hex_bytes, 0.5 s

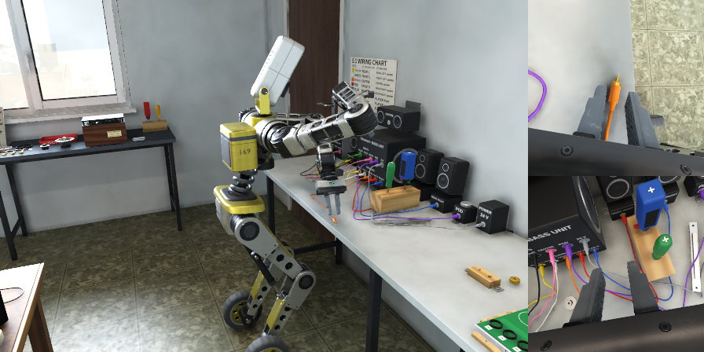R 405 390 1616, 55 82 16, 27 0 -96, 26. L 246 658 1459, 6 82 -57, -99 0 -11, 23. Base. Camera 698, -1 33 95, 100 4 0

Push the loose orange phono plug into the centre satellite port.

7FBD2E6E873A7FE914C117937FC912800800800CB4800800800
